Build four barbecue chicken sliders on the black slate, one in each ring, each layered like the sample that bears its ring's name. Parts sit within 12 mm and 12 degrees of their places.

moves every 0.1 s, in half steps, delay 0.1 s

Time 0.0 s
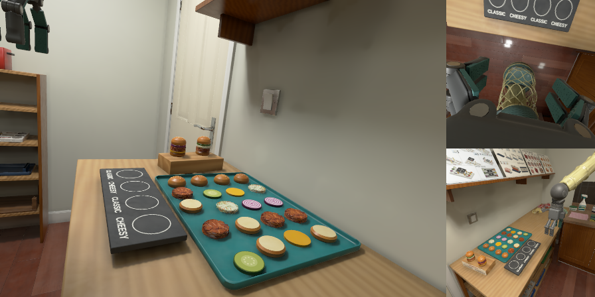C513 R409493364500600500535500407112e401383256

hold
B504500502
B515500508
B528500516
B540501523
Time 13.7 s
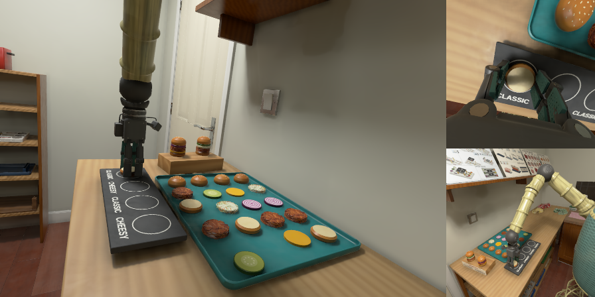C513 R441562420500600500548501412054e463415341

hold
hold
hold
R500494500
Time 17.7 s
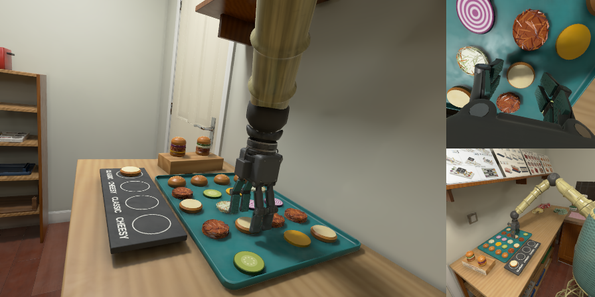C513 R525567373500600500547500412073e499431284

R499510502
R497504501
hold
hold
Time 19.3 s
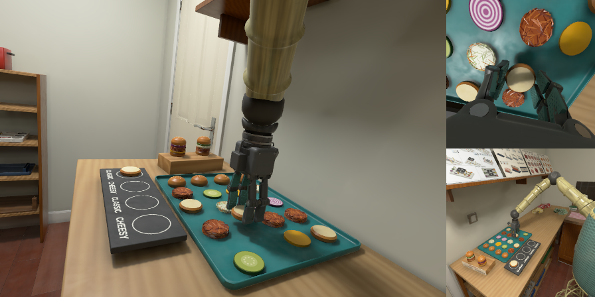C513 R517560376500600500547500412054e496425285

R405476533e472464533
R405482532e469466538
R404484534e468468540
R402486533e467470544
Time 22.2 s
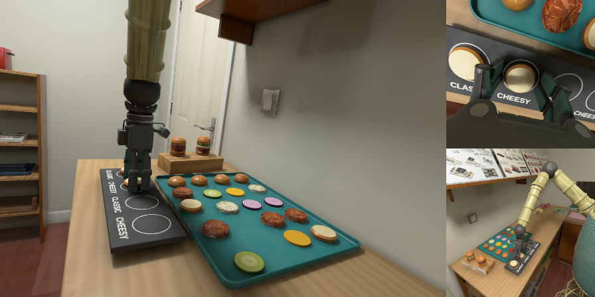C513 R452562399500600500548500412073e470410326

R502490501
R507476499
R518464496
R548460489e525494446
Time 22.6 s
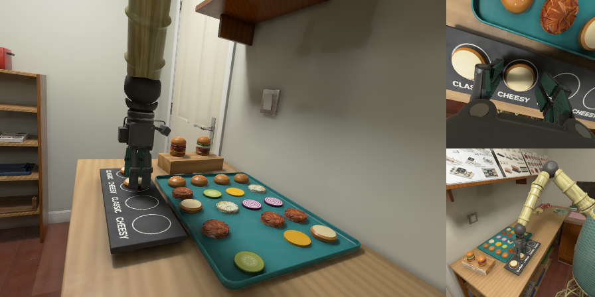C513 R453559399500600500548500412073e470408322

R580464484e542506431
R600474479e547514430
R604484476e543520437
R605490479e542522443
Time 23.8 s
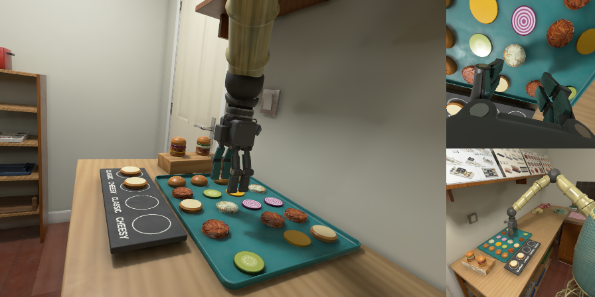C513 R517550385499600500548500412073e495425288

R605506479e525538481
R605506479e524538483
R605508479
R605512479
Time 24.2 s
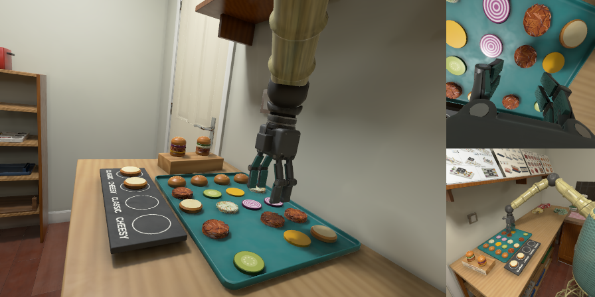C513 R537552381499600500548500412073e500431285

R604514481501500498500
R595518481e522548500
R583520482e521548502
R560522488
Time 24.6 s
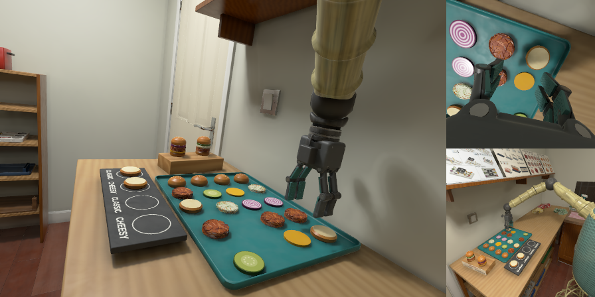C513 R562555376499600500548500412073e506444285

R536518496
R515510501
R504504502
R499502502
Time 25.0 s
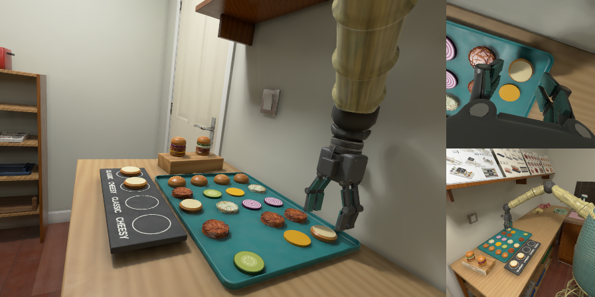C513 R569559375500600500548500412073e507448286

hold
hold
hold
R498506499
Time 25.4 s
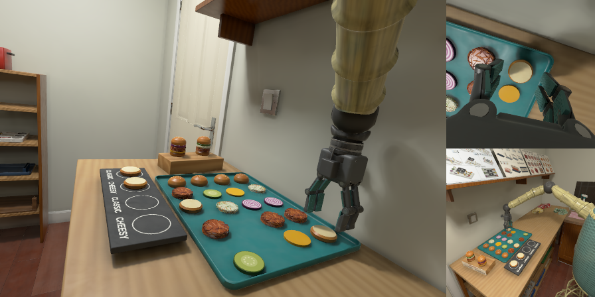C513 R569559375500600500548500412073e507448286

R498518499
R500532500
R500538500
R500532500
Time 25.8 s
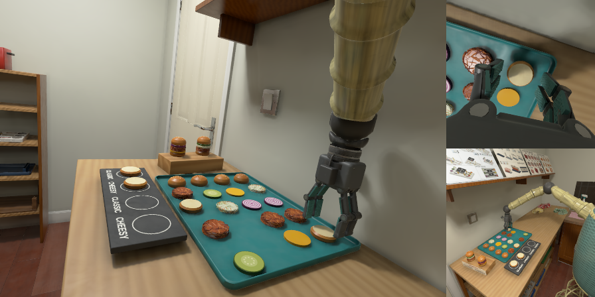C513 R569564375500600500548500412073e507449287

R500520500
R497510501
R497504501
hold
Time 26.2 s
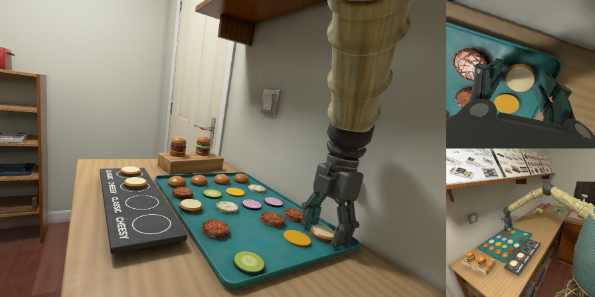C513 R569568375500600500548500412073e508452288

R500500500500500500478
hold
hold
hold
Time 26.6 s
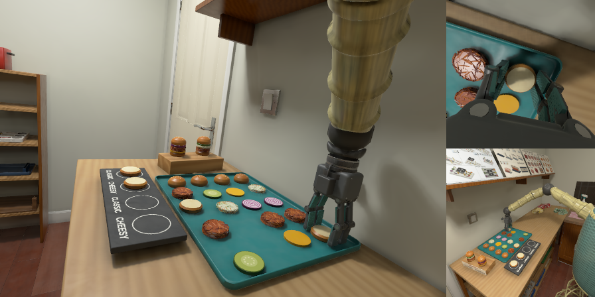C513 R569568375500600500548500412055e508452288

hold
R499496502
R497488501e501498494
R496472500e497488487
R487460495e494476486
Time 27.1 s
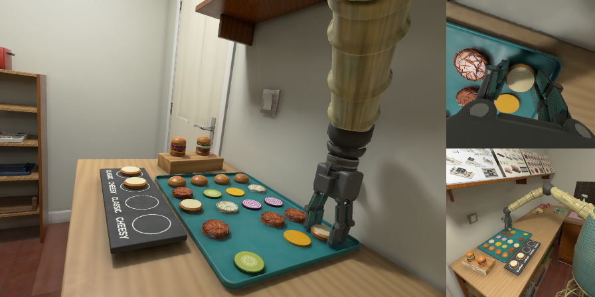C513 R569567375500600500548500412054e508452288

R455458491e487456473
R420462486e480440465
R399468482e475436460
R394474480e473440464
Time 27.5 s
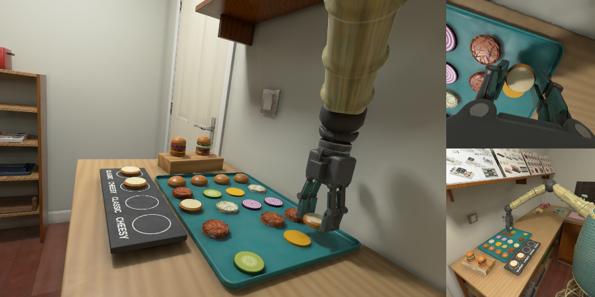C513 R560560373501600500547500412054e505442282

R394482480e473444469
R394486480e474450471
R391486481e474452476
R389486480e473452482
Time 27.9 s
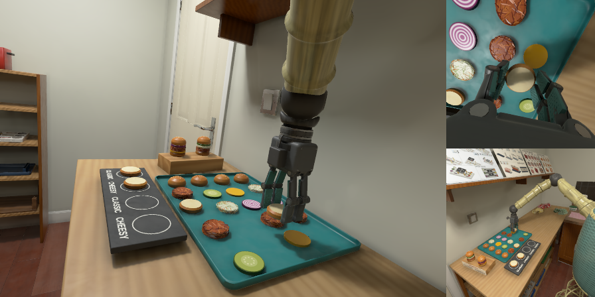C513 R534555368501600501548500412054e498427274

R391488481e471454486
R391492481e471458490
R392494479e471458494
R392494479e470458498
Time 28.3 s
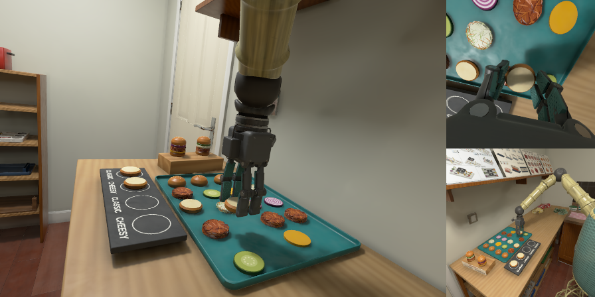C513 R511552363501600501548500412054e491417272

R391496481e469460504
R393498481e470462511
R399502482e471466517
R410508483e474472520
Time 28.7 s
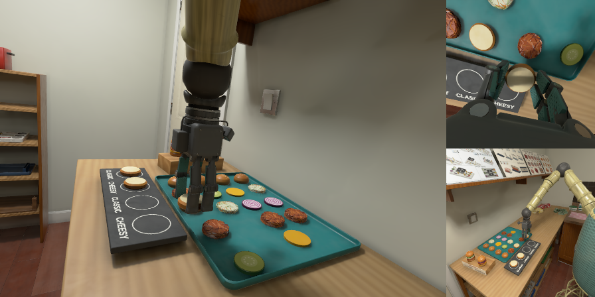C513 R490552359500600500548500412054e486410273

R435512487e483484520
R461512494e492492516
R481510497e499500511
R494506499e502502505
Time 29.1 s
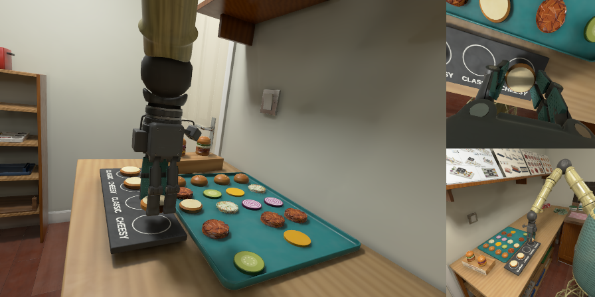C513 R476554357500600500548500412054e481405277

R497502501e502502501
Re502502501
hold
R500500500
hold
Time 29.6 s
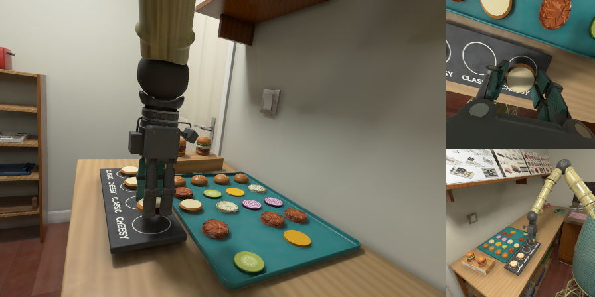C513 R475555357500600500548500412054e481405278

hold
R503512499
R505524498
R504532500
R500532500e508512524
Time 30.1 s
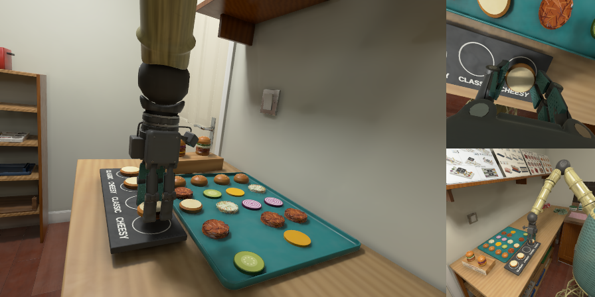C513 R475557356500600500548500412054e482406280

R497522501e506510519
R499508502501500498516e503504508
Re499500502
hold
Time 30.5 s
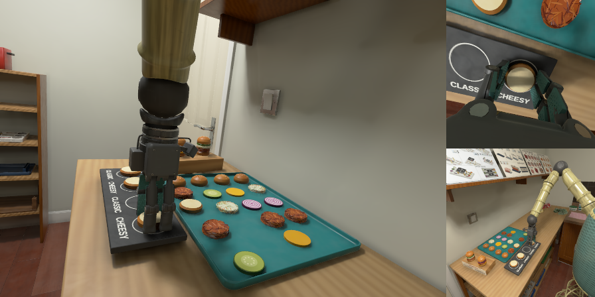C513 R475562356500600500548500412060e484408284

R500500500
hold
R500496500
R500490500
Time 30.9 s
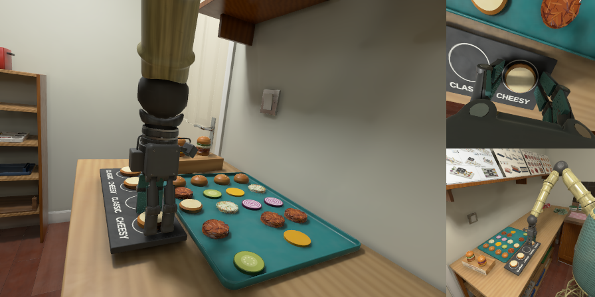C513 R476562356500600500548500412070e483408283

R500476504
R504462513
R519460541500502500500e503502495
R534470571499504502500e512516520
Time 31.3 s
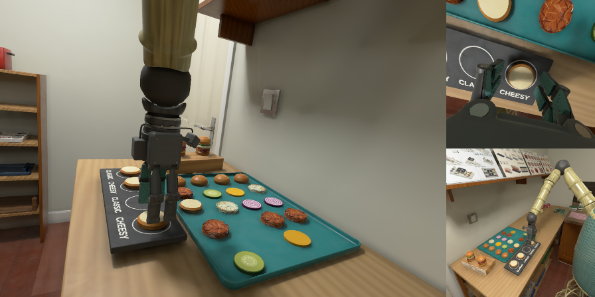C513 R477556359500600501547500412070e482406281

R541488591499504502500e517526547
R546502595500504500500e518534561
R541512588500504500500e517536563
R535518576501504498500e515534559
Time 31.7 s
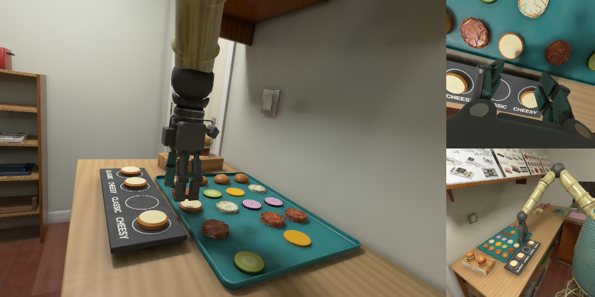C513 R486554378499600500545500411070e485411289

R525520553501506498500
R515518532
R506512514
R503506504
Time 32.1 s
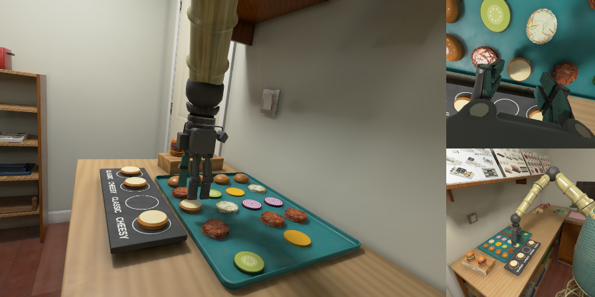C513 R491558388500600499542500409070e488418299

hold
hold
hold
R498508499500502500500
R498520499
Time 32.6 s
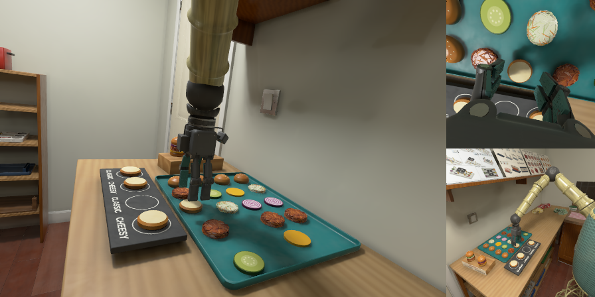C513 R491559388500600500542500409070e488418301

R500532500500500500500
R500538500e510520516
R500532500e509518513
R500522500e504510509
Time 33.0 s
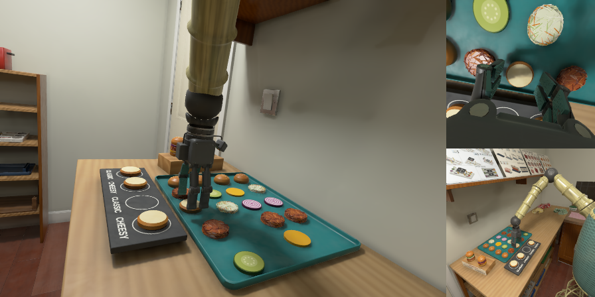C513 R491565388500600500542500409070e489421303

R500512500e502506505
hold
hold
R498500499500500500481
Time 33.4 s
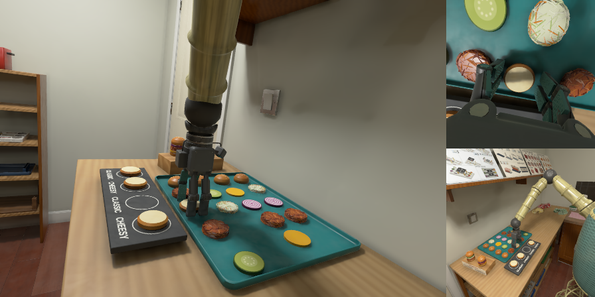C513 R491568388500600500541500409070e490423305

hold
R499500502
hold
hold
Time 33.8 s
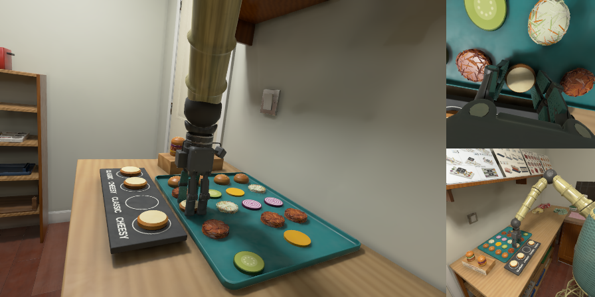C513 R491568388500600500541500409055e490423305

R500496500500500500496
R500490500
R498476499
R495460497
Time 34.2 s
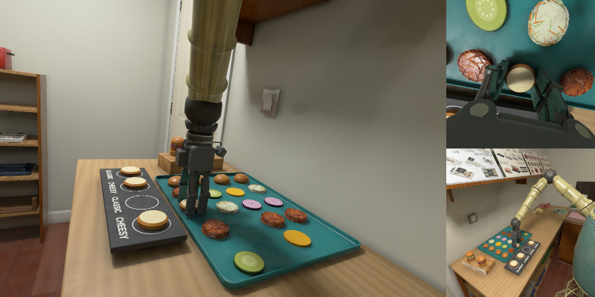C513 R491567388500600500541500409055e489421304

R477442493500498500500e484464469
R454434484500496500500e475454465
R429446473500496500500e469450473
R413466467500496500500e465454485
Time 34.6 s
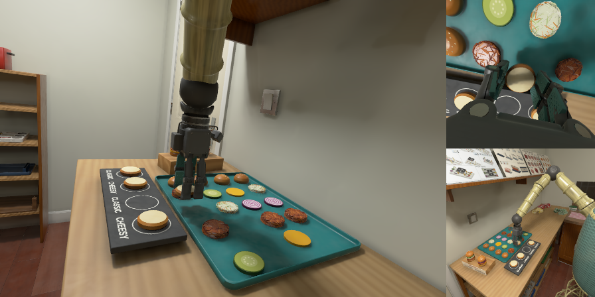C513 R486556386500600500543500410055e486414299

R413488467497494501500e467462499
R422504472e473474509
R445512481499496502500e485486512
R466514487499496502500e494496512
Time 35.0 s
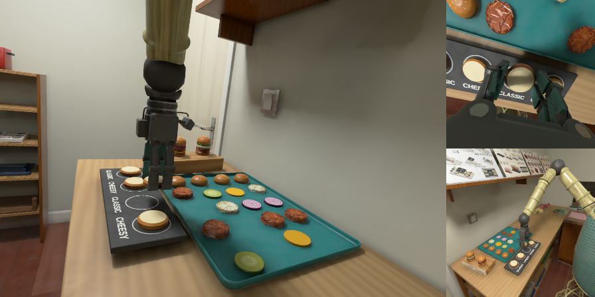C513 R467552379501600500546500411055e477405299

R485512495e501502507
R495508497500498500500
hold
R500500500
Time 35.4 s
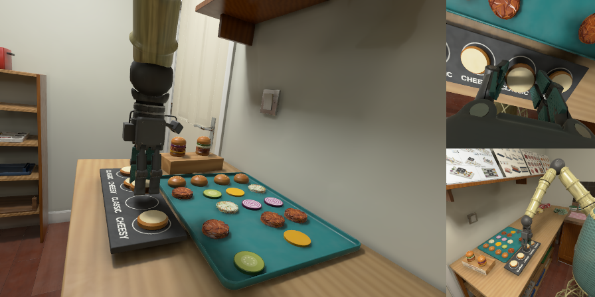C513 R464555377500600500548500412055e477405300

hold
hold
hold
R500512500
R502526501
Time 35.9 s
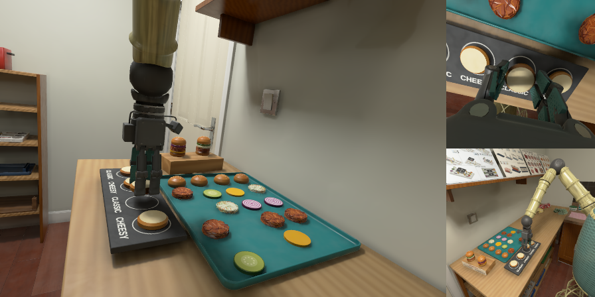C513 R464555377500600500548500412055e477405301

R503534504
R501532503
R498520499e505510512
R498508499500500500516
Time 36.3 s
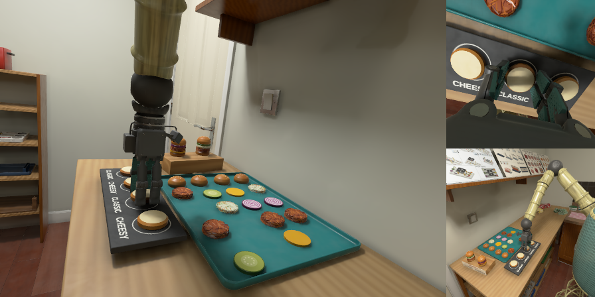C513 R464562378500600500548500412055e478408306

R500502500
hold
hold
hold
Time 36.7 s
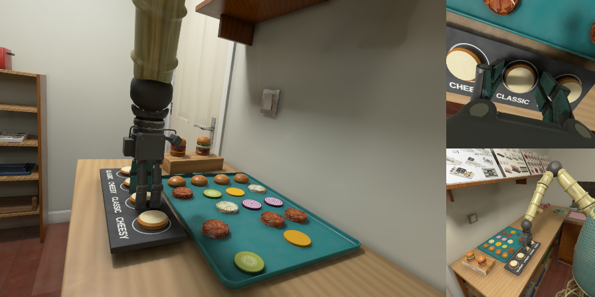C513 R464562378500600500548500412071e479409306

R501496498
R501490498
R504474500
R514460503
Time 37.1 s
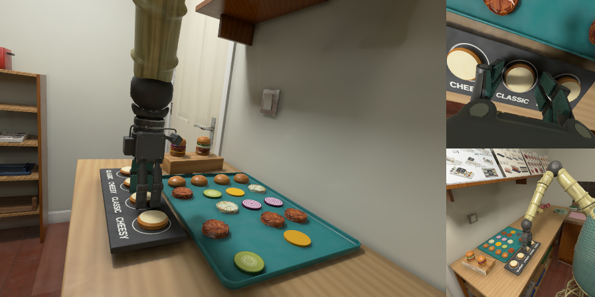C513 R464561377500600500548500412071e478407303

R546458510e517502453
R580462516e532518447
R599472517e537528454
R605482518e535532466
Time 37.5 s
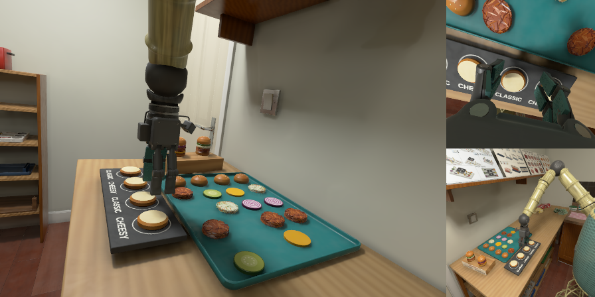C513 R474553379500600500548500412071e482409296

R605490519e534536477
R606494520e532538485
R609500519e530538493
R609502519e528540498
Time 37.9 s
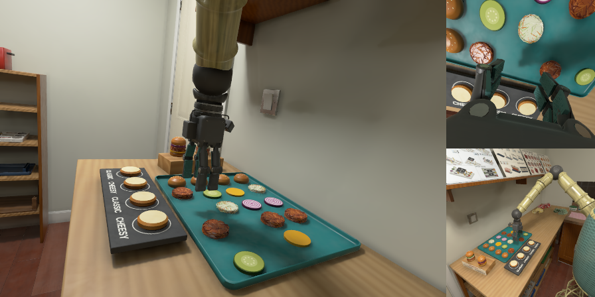C513 R497550383500600499548500412071e490417289

R606504520e528542503
R606506520501500498500e528544507
R606508520e525544513
R606510520e525548517
